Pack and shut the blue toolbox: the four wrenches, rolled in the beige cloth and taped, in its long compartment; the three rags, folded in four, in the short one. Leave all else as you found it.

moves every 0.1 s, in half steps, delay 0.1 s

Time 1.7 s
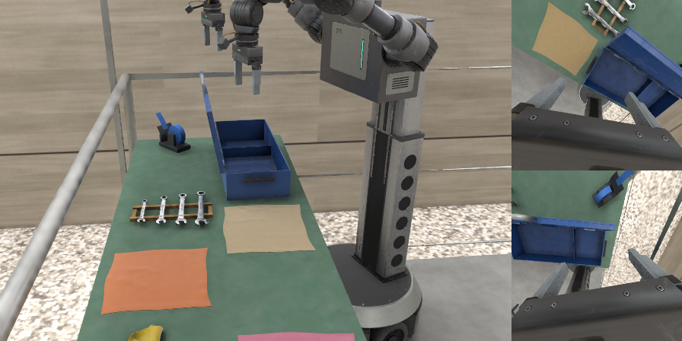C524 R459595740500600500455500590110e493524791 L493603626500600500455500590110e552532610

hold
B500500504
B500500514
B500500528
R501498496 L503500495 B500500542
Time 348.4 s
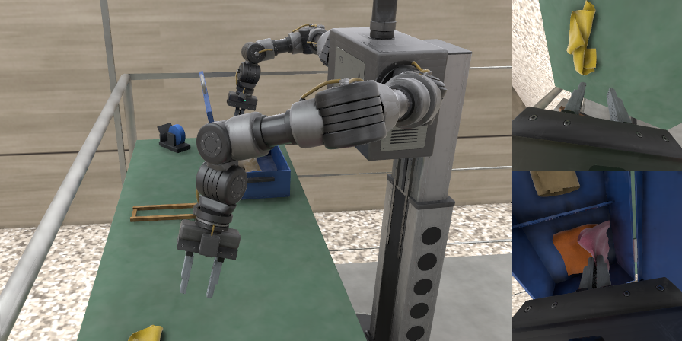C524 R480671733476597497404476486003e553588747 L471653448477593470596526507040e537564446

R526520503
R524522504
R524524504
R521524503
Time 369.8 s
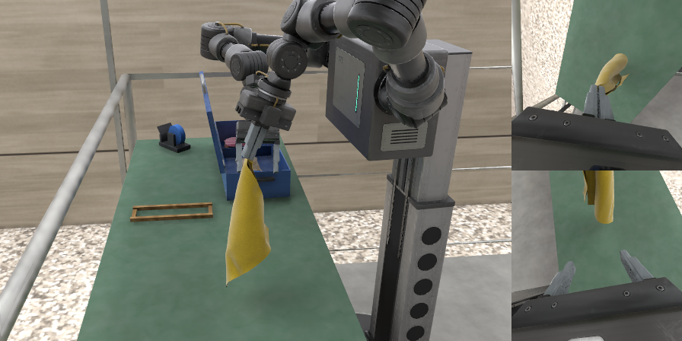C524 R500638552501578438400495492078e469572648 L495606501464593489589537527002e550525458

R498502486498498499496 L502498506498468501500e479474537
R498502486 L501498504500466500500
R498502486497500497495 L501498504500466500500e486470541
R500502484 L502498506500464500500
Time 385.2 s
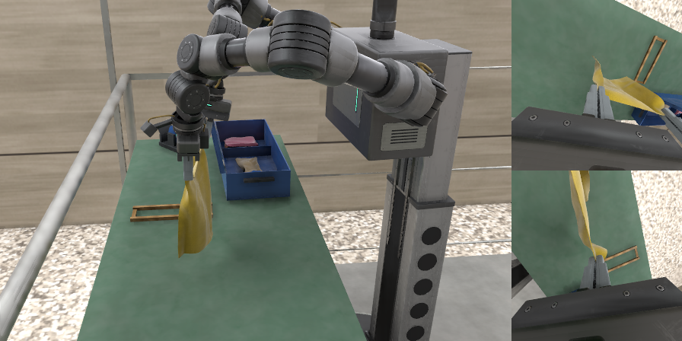C524 R463626566482598489402482505002e480540633 L459626518494598520485479597002e518542473

R469500483501506498500 L460500484506478490500e473524522
R471502483501508498500 L462502483505478488500e471528524
R475502482 L465502485504480491500
R477502485500506500500 L467502486504482493500
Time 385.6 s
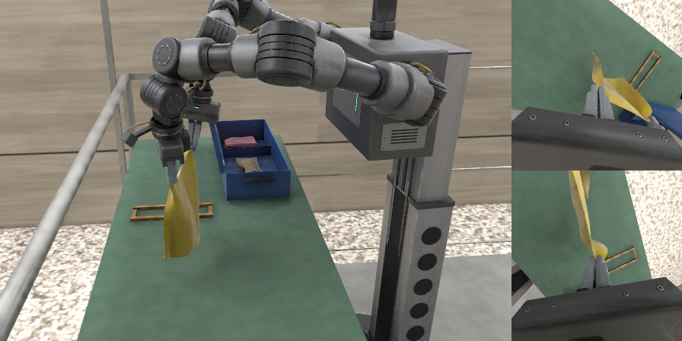C524 R456626562483598491402484509002e481543627 L451626514498597524468477592002e512547478

R480500489 L472502489502484493500
R485500490500504500500 L479502491502488493500
R490500492 L484500494501492496500
R495500495500502500500
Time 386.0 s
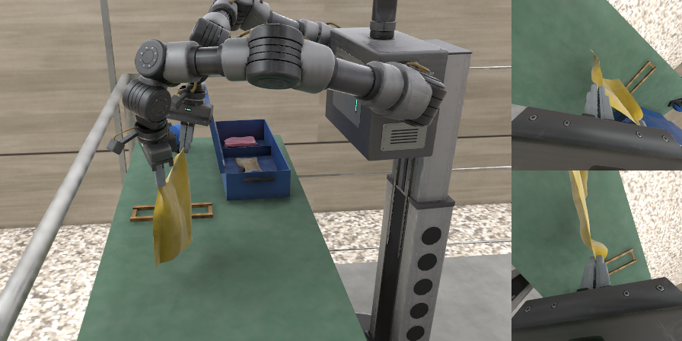C524 R453627559483598491402485512002e481544623 L445626512501597526457477587002e508550484

R498500499 L498500499500498500500
hold
hold
hold
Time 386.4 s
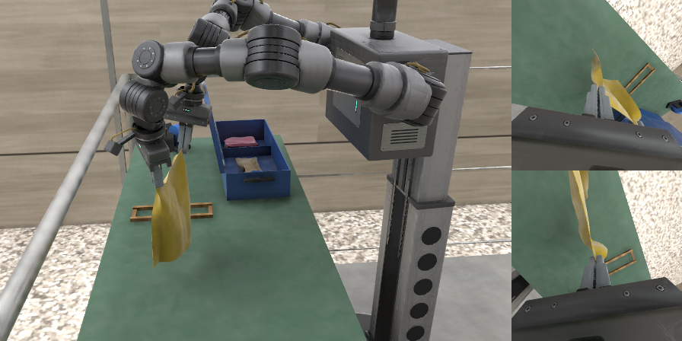C524 R452627559483598491402485513002e482544622 L444626511501597526456477587002e507550485

hold
hold
hold
hold
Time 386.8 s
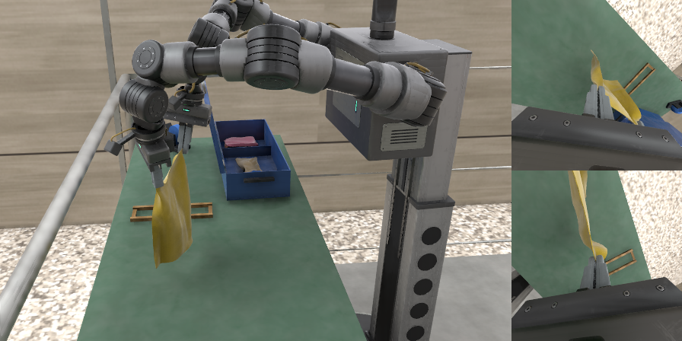C524 R452627559483598491402485513002e482544622 L444626511501597526456477587002e507550485

hold
hold
hold
hold
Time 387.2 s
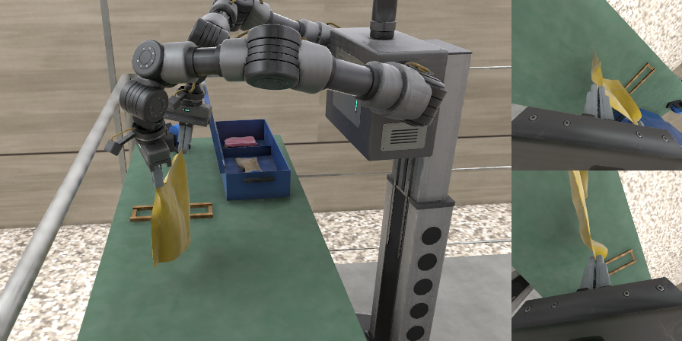C524 R452627559483598491402485513002e482544622 L444626511501597526456477587002e507550485

hold
R502510501e500500500 L502510501500496500500
R504520501 L504522501498494499500
R504530501 L506532500497492497500
R504538501 L504536499497490497500
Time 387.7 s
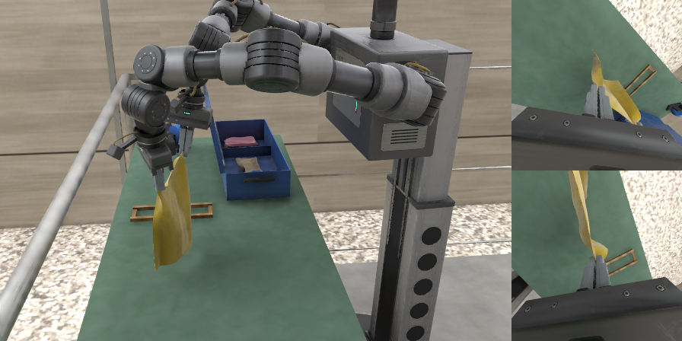C524 R453630559483598491402484513002e481545622 L445630511501597525453478586002e507551484

R507544502 L506542500497490497500
R509542502 L509542502498492499500
R511538503 L511538503498494499500
R513536503 L513536503498498501500
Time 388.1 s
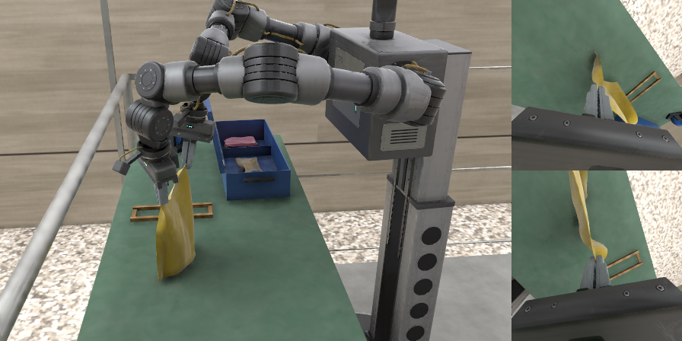C524 R454639559483598491402485513002e479550622 L446638512501597523447481583002e506557482

R516534506 L516532504499504502500e505528478
R519532507501500502500 L520530507501508504500e508524475
R523530508 L525530508501510504500
R527530509503498503500 L529530509499512504500
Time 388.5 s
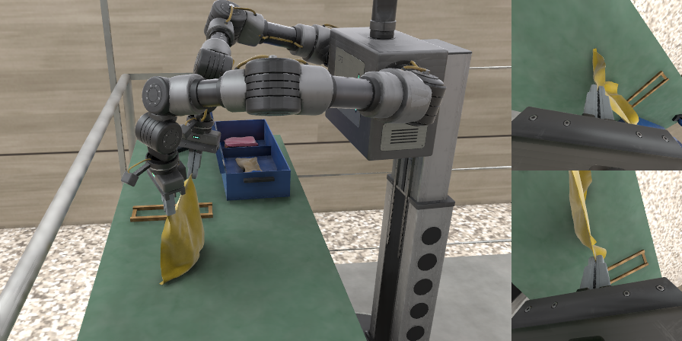C524 R458646561483598492402484512002e477555623 L450646513500597523451481585002e507562478

R530528511e500506494 L530528511500512506500
R530528511503500503500e500506494 L530528513500514506500
R528526511503500503500 L530528511500514506500
R528528511503500503500 L530528511500514506500
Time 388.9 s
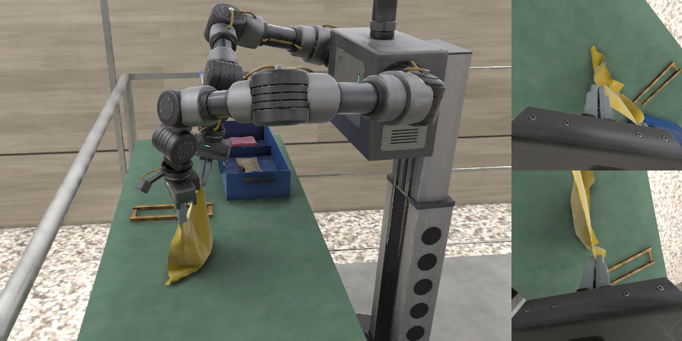C524 R464652563480598493402481511002e477557622 L457652515498598522460479589002e510565472

R528530511502500501500 L530528511500514506500
R530530513502498501500 L532528512500516506500
R531528515503498503500 L535528514500516508500
R530526513503500503500 L535528514498516509500
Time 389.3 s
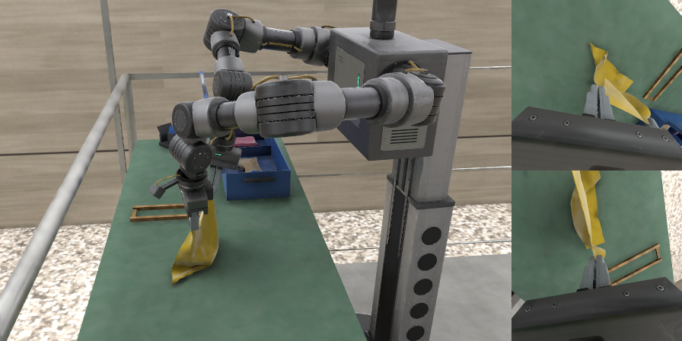C524 R470659565479598495403479510002e477561621 L463658517495597522472478593002e512568468

R530526511503500503500 L532526512498516509500
R528524511 L528522511500514508500
R521518509 L521518509500512506500
R514512507502500501500 L516514506499508504500
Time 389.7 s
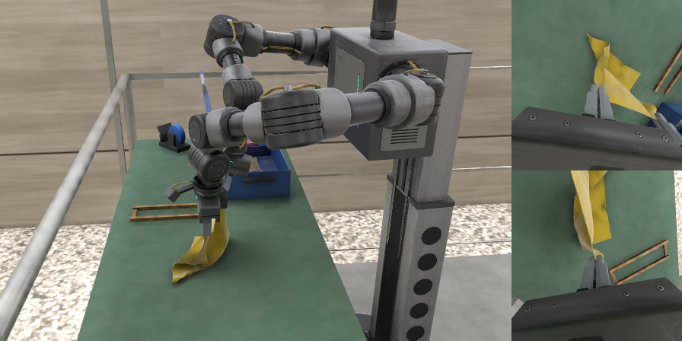C524 R476664568477597497403477509002e477564619 L470664520491597522484477596002e515572464

R508508506 L509508504
R502502501500500500500 L502502501500502500500
hold
R500500500
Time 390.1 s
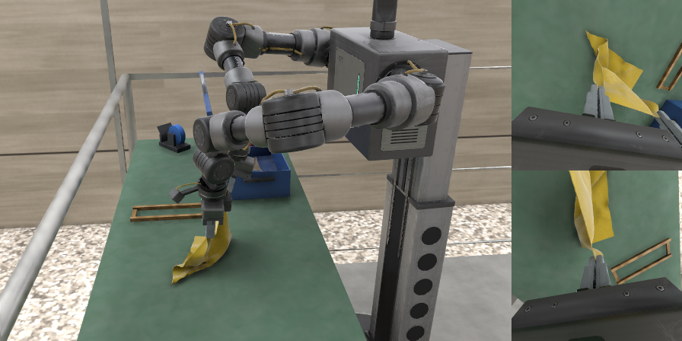C524 R477665568476597497403477509002e477565618 L471665520491597522487477596002e515573463

hold
R502500499 L502500499
R508506498501498502500 L512506497499504502500
R515512496 L521512494497506505500
R523518492501496502500 L531518492498510507500e517504479
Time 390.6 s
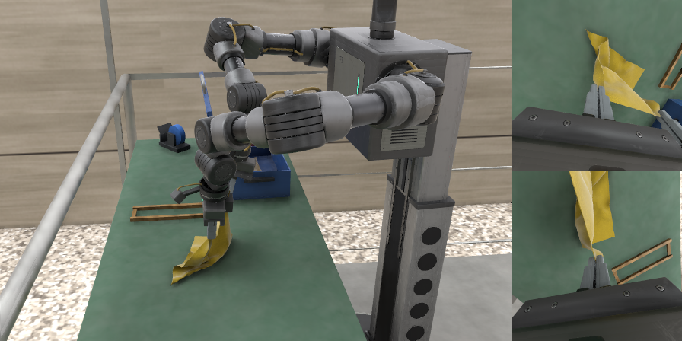C524 R478667568476597497403476508002e477566618 L473666520490597521489478597002e516574463

R528522490501496502500 L536522488500514506500e519504478
R532524489501496504500 L540524487498514509500e522510475
R532526489501494504500 L543526489498514509500e524518475
R530528490 L543526489498516509500
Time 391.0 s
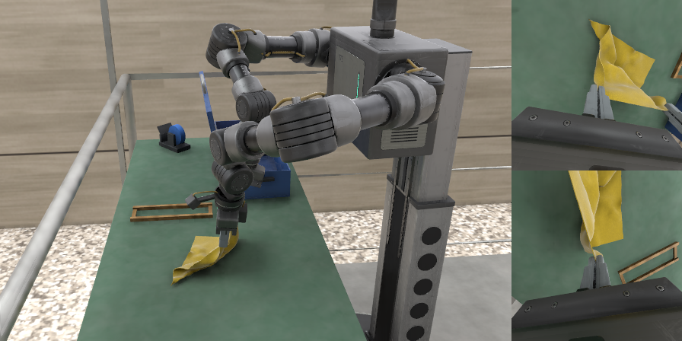C524 R485671566474597497403474505002e478569612 L480671518487597521499479598002e520575458

R530524490501496502500 L540524487496516507500
R529524492501494504500e517512469 L539524490496514507500
R529524492501494504500 L539524492496514509500
R529522492501496504500 L541524489496516509500
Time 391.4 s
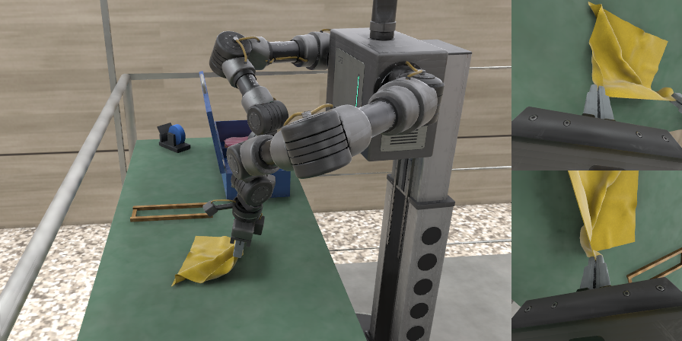C524 R491677564472596496404472501002e481574606 L489677516483596521511481598002e525579453

R528522490503496503500 L541524489496516509500
R527522493503494503500 L539524490496514507500
R525520493e510530483 L533520491496514507500
R520516497501496502500e502534493 L527516493496512507500
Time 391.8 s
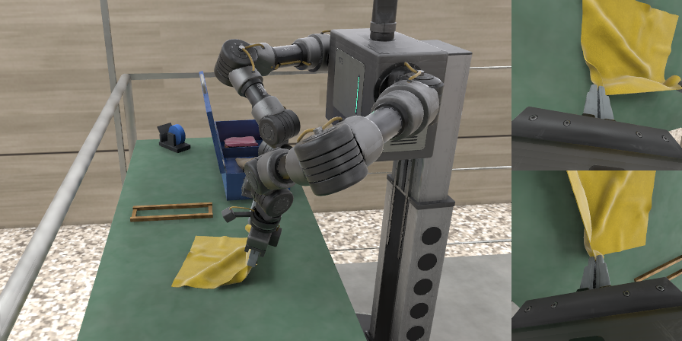C524 R497682561470595497405470497002e485578600 L497682513479596520523485596001e531584449

R514514498e505528495 L521512494497508505500
R508508500501498502500e501518498 L514508496
hold
hold
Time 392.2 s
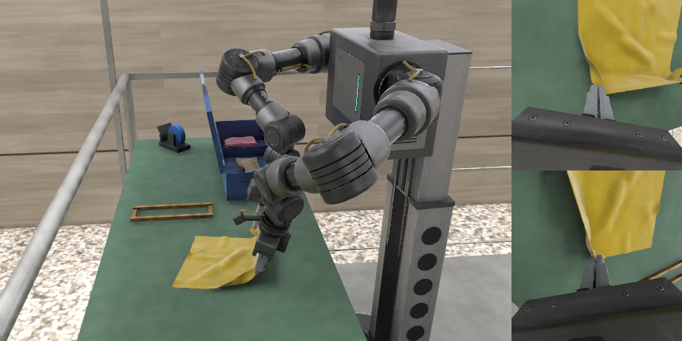C524 R500684561469595496405469495002e486584598 L501684513477595520529487595001e534587447

hold
hold
hold
R504504501499502498500 L499504496502496499500
R510510499499506498500 L502510493504492499500
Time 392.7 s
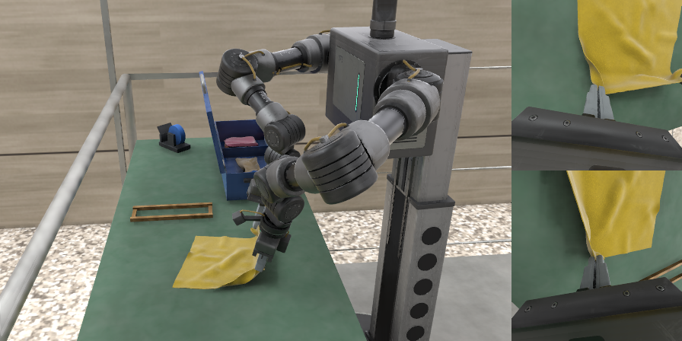C524 R500684561469595496405469495002e486584598 L501684513477595520529487595001e534587447

R515518496499508496500 L504518491506488498500
R519520495499508496500 L505522488508486500500
R523522494498508494500 L505522488510484499500
R523522494498508494500 L507522488510484499500
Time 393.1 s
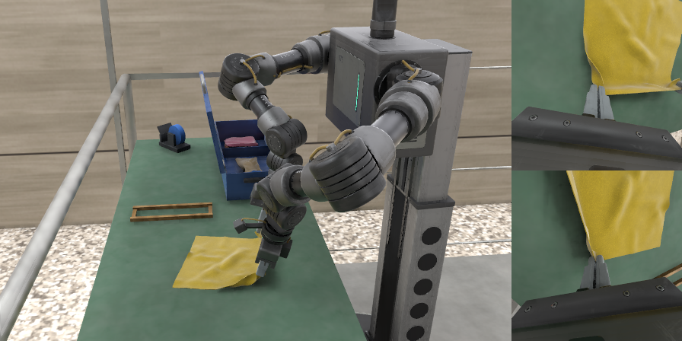C524 R503688560472596497404472500002e487588597 L502687511476594523521482596001e538590444

R522522496498508494500 L505522488510484499500
R518520497499508496500 L504520491508486500500
R512514499499506498500 L502514493506490498500
R508508500499504498500 L500508494504492499500
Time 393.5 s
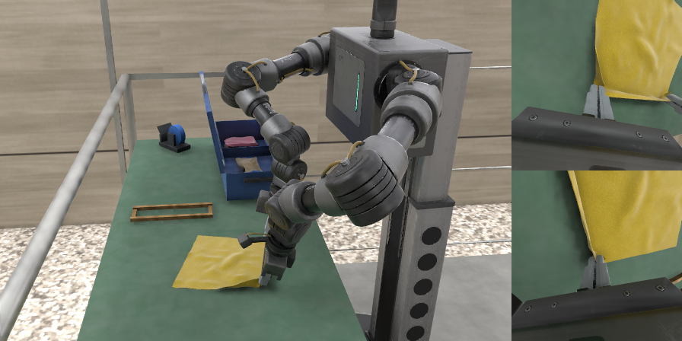C524 R508692558475597497403475506002e489592596 L504692509474593527510475596002e544594441

L501504496
hold
R499500504
hold
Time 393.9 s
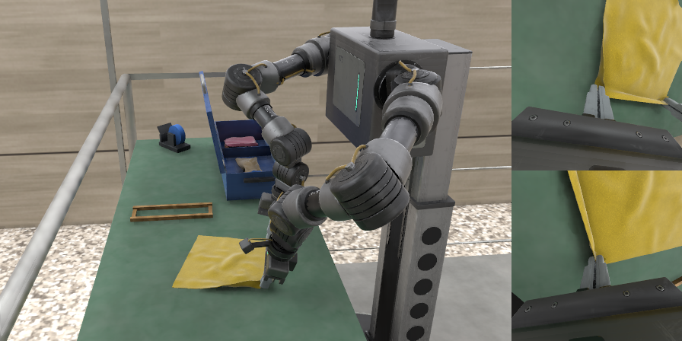C524 R509693558476597497403476507002e489594595 L504693509473592528507473596002e546595441

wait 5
R501500504500500500515 L497500497498500501514
R503500503502500499507 L498500494498500501507
R504500501 L501500496
R508502498500500500495 L503500495500500500506
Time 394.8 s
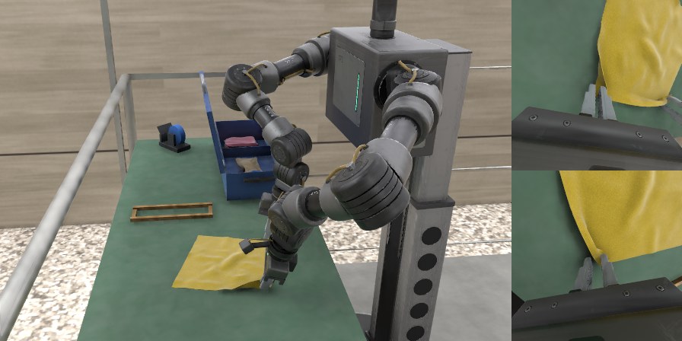C524 R509693558476597497403476507014e489594595 L504693508473592528507473596007e546595441

R510502499 L505500495
R510500499500500500509 L507502494500500500511
R508500500 L507502494
R508500500e501514502 L504500493500500500503
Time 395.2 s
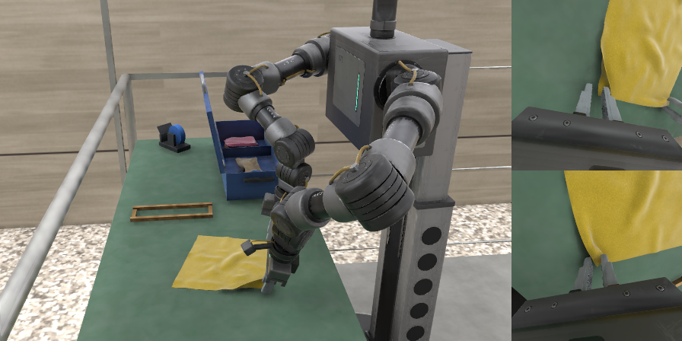C524 R511694558476597497403476507017e490594594 L505694507473592528507473596018e548595440

R506500500 L504498493e505494497
R504498501500500500504 L506496492500500500503e509492494
R502488501 L506488492e511488493
R503480503 L508482492500500500503
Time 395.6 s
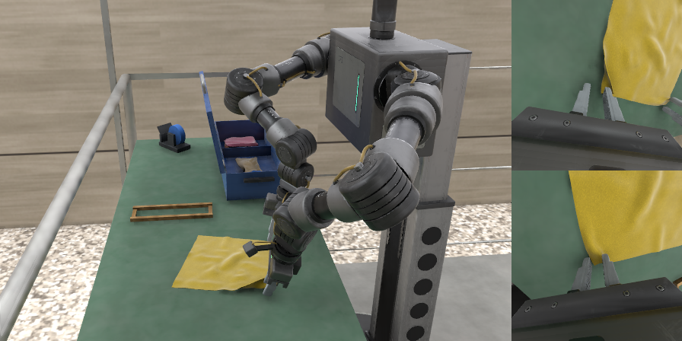C524 R513693558476597497403477507021e491596594 L506693505473592528507473596024e549594439

R503474503 L508474490
R503472503500500500503 L508470490
R503470503 L506470492
R501472504 L503472495500500500504
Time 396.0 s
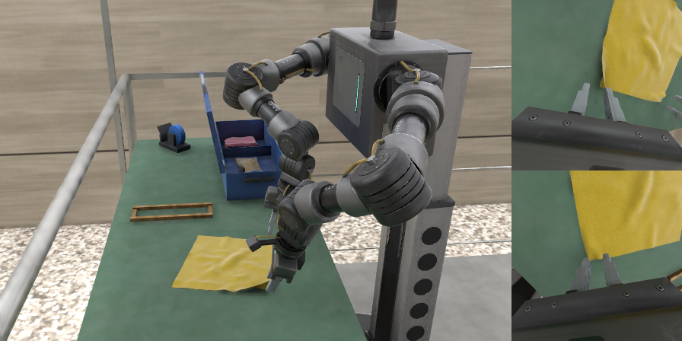C524 R513688558476597497403476507024e490592594 L508687503473592528507473596027e553591437

R499478504 L503478497
R499484502500500500503e501474496 L500482500500502500500
R497486503 L498486501498504501500
R497486503499500498500 L494488502498508501503
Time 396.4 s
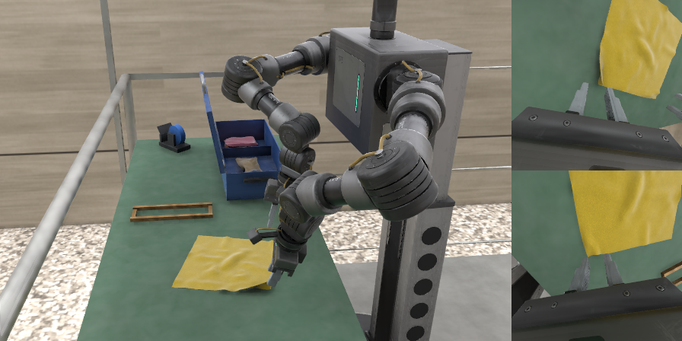C524 R513683559476597497403476507027e489588594 L508683502473592528508473596031e555588436

R495488503 L493488504498512501500
R490490503499502498504 L491488505496516499500
R488488503499502496500 L489488505494518500500
R488488501 L487490506494520502504
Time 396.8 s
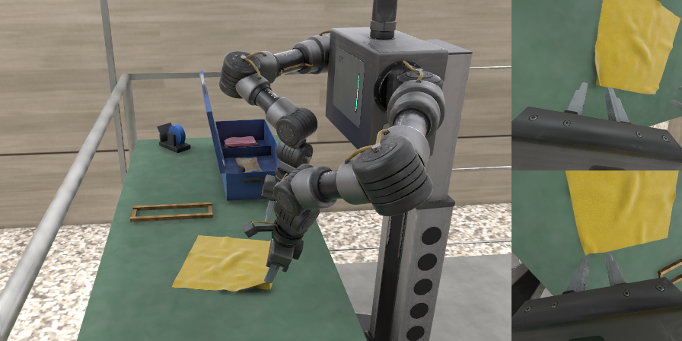C524 R511681559477597497403478508031e488585596 L507680503476593528518476595034e553586436

R486490502501500496500e489482513 L487490507494524502500
R486490502501500496504e490476511 L487488506494528502500
R486490502499500496500 L485488506494530502500e472480512
R484490502499502496500 L483490507492530502503
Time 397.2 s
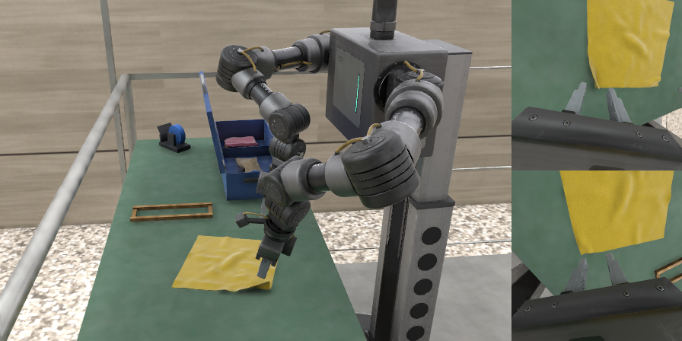C524 R508678560480598497402481508035e486581599 L504678504480594528536480591038e549584438

R482490503498502494500 L482490509492532502500
R482490503498502494504 L482492509492534502500
R482492503498502494500 L481492507490534503500
R482492501500500494500 L481492507490536503500
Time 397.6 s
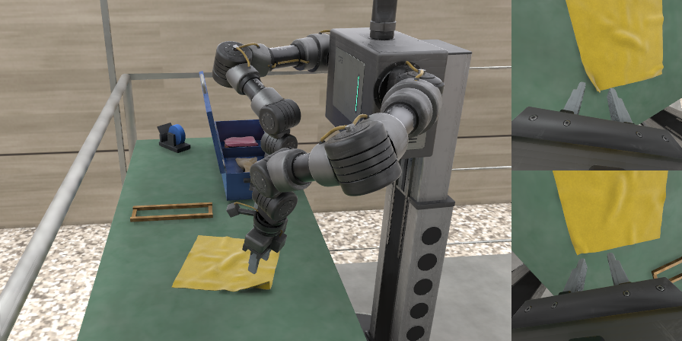C524 R505676560484599496402485510039e483580603 L500676505485595527557486581041e542581441

R482492501500500494500 L481492507490536501500
R480492501498502494503 L479492508490536501504
R480492501498502494500 L479492508490538503500
R480492501 L479492508490538503500e462480529
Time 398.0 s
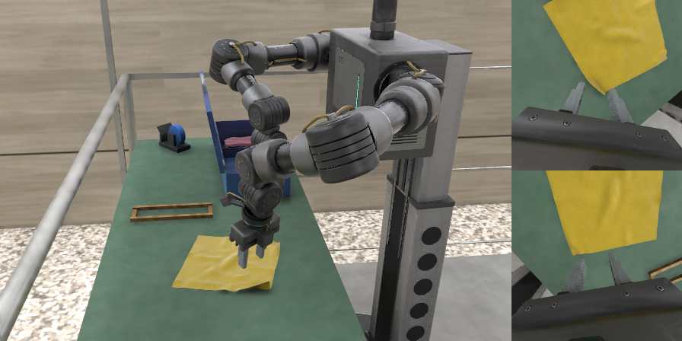C524 R500675560489599496401489510042e480579608 L496674507491597523578492563045e534578446

R482492501499502496500 L479492508492536502500
R482494501498502494503 L479492508492536502500
R482494503500500494500 L481496507490534503500
R482494501500500494500 L481494507490534503500
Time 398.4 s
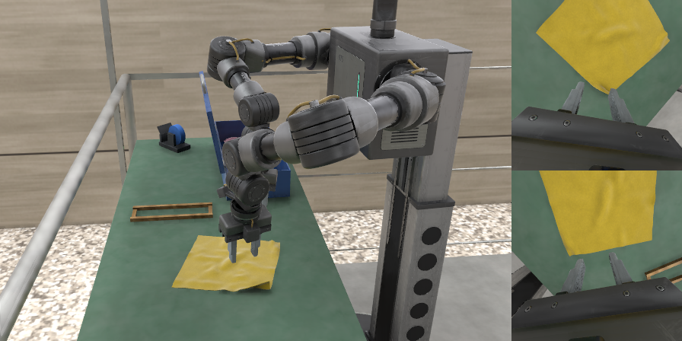C524 R497673561493600496401493511045e478578612 L491673508495598519592497539045e527574452

R482494501498502494500 L481494505492534502506
R484494500499502496503 L481494505492532502503
R486494502499502496500 L483494505492528502500
R486496502499500496500 L485494506492528502500e476482527
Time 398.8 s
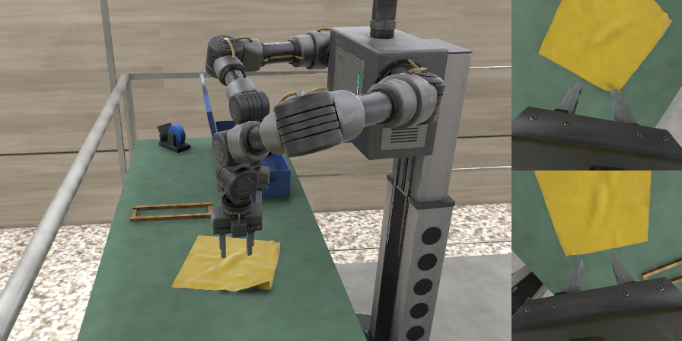C524 R493672561496600495401497512048e477577615 L487672510498599514599500516051e521572457

R486496502499500496500 L487496506494526502500
R488496501499502496500 L486496504494524502500
R489496499 L488496503494520502500
R492496500499500498505 L490496503496516501500
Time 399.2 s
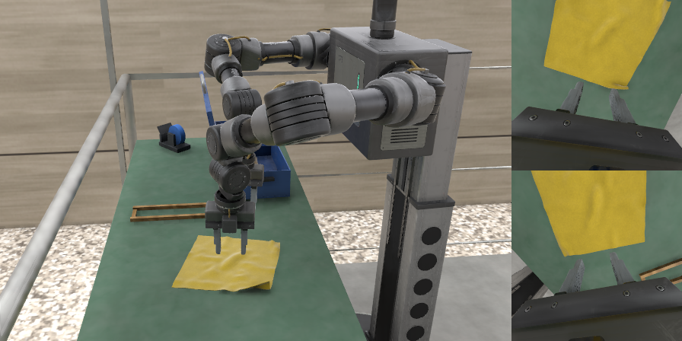C524 R490671561499600494401500513048e476577618 L484671510499600509600502497048e517569462

R494496500 L492498502496514501505
R496498501501500498500 L494498502496510501500
R498500501 L496498501498506501500
R498500501500500500497
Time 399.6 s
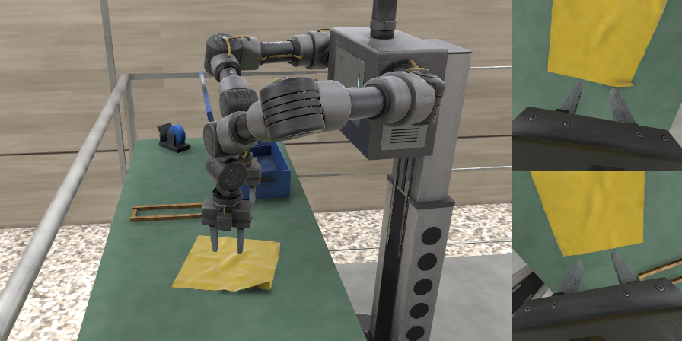C524 R488670561501600495401501513053e475577618 L482670511499600507599502487053e515568465

L500500500500500500497
hold
hold
hold
hold
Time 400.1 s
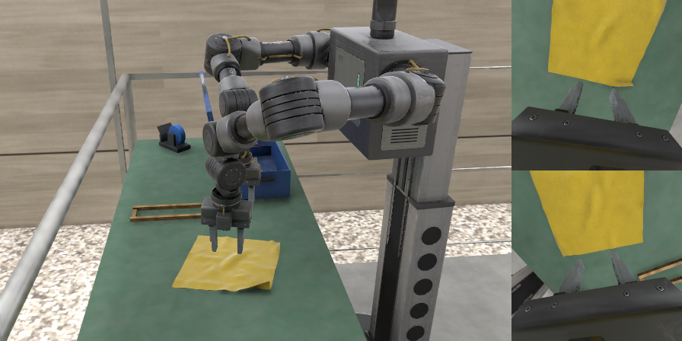C524 R488670561501600495401501513050e475577619 L482670511499600507599502487050e515568465

R499514498 L499516502
R497532497500502500500 L495534503498502499500
R494548493 L491548505
R492556492502502499500e508538483 L489556505498502499500
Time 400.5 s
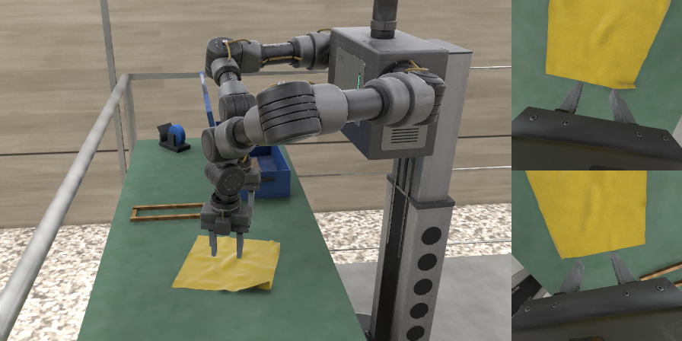C524 R488675560500600495401501514050e476579618 L481675511500600506599501486050e513570466

R492560494e509538481 L489562505496502501500e487554514
R494560493500502500500e509538485 L491560505e489556511
R497552495501502502500 L495552503498500501500e491546513
R497542497501502502500 L495542503498500501500
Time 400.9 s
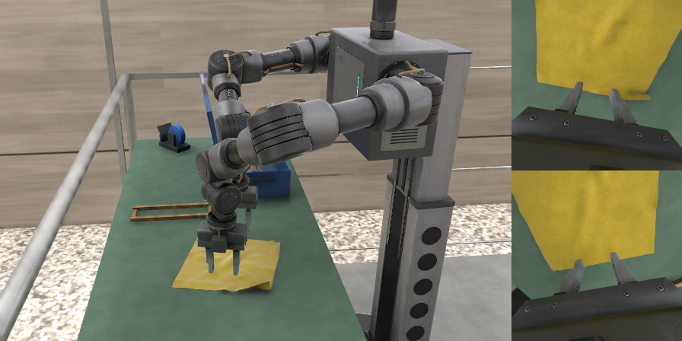C524 R486688559501600496401502515050e477588615 L479688512500600504599501485050e510581470

R498530499 L496530501
R500522500 L500522500
R500518500 L500518500
R502516499 L500516500
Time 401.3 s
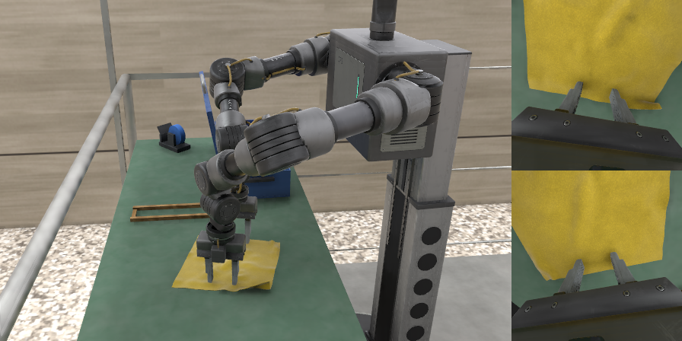C524 R486694558500600496401501516050e479593613 L479694513500600503599501485050e509587472

R500510500 L500512500
R500506500 L501506502
hold
L500506500
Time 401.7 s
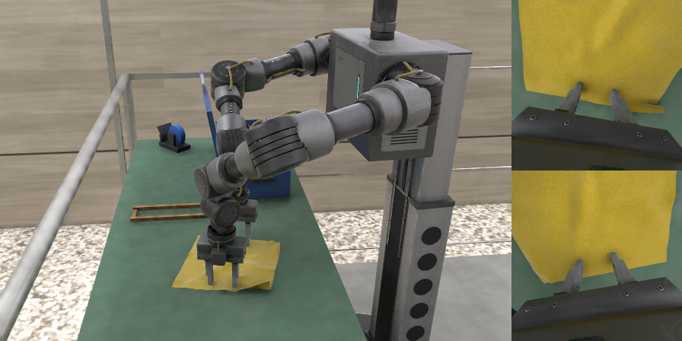C524 R486696558500600496401501516050e479595613 L479696513500600503599501485050e509588472

hold
hold
R500504500499500498497 L500506500500500500496
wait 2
R500504500500500500497
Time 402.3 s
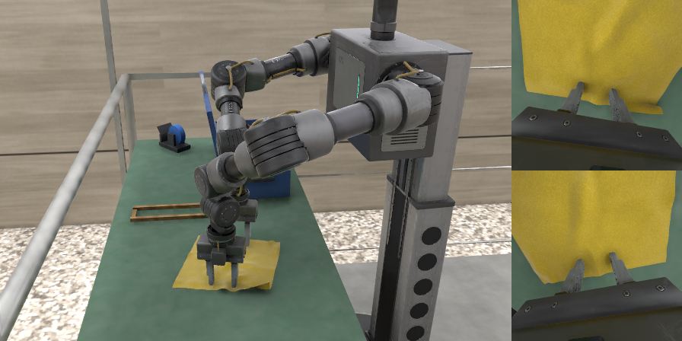C524 R486696558500600496401501516047e479595613 L479696513500600503599500485046e508589473

hold
hold
R500502500499500498496 L500506500501500502494
hold
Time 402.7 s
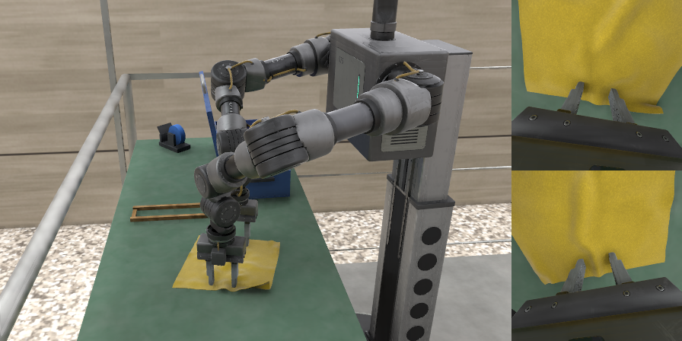C524 R486696558500600496401500516040e479595613 L479696513500600503599500485046e508589473

L500506500502500499494
L499506498502500499497
hold
hold
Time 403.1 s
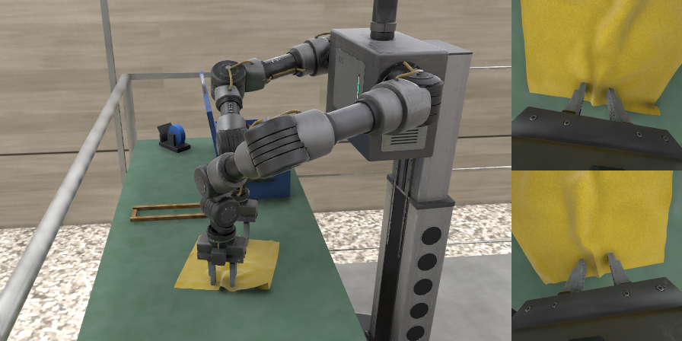C524 R486696558500600496401501516040e479595613 L479696513500600503599500485038e508589473

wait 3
L500506500500500500505
hold
L500506500500500500497
hold
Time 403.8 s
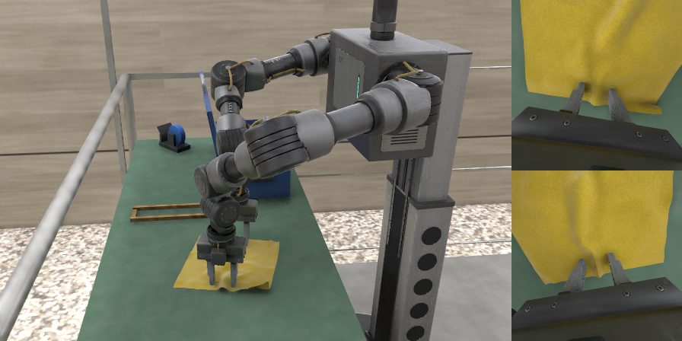C524 R486696558500600496401501516040e479595613 L479696513500600503599500485042e508589473

hold
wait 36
R500504500500500500492 L499506498501500502492
hold
hold
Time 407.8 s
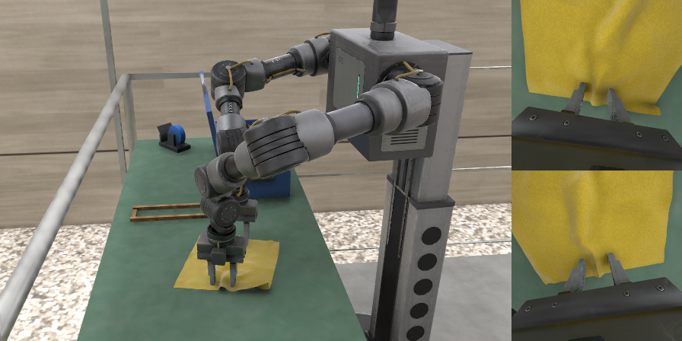C524 R486696558500600496401501516040e479595613 L479696513500600503599501485039e508589473

R500504500501500498497
hold
hold
hold
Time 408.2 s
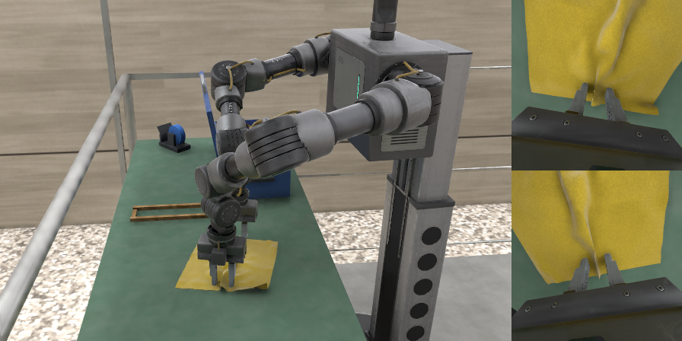C524 R486696558500600496401501516029e479595612 L479696513500600503599501485032e509589473

R500504500500500500494 L500506500502500499490
hold
hold
hold
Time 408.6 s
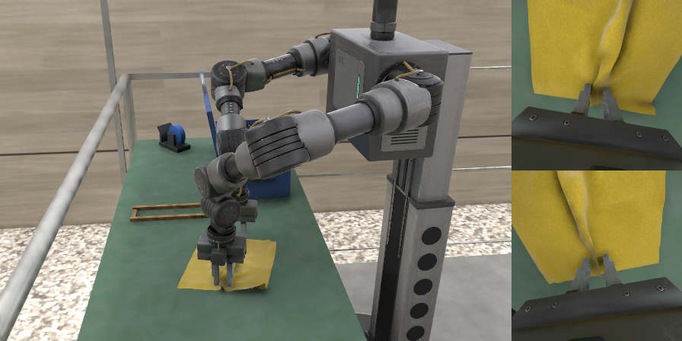C524 R486696558500600497401501516023e479595612 L479696513500600503599501485022e509589472

hold
hold
hold
L498506501500500500504
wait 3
L500506500500500500497
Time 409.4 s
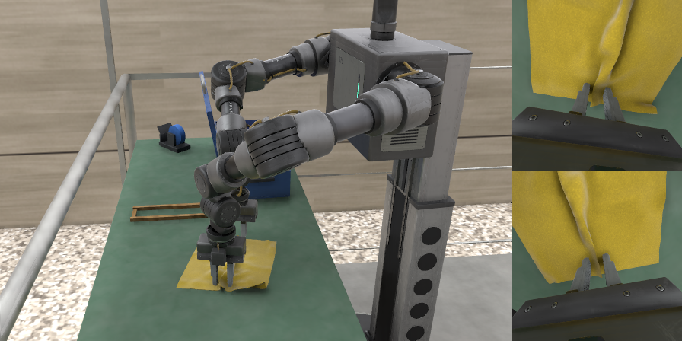C524 R486696558500600497401501516023e479595612 L479696513500600503599500485026e508589473

hold
hold
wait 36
R500502500499500498490 L499506498502500499491
hold
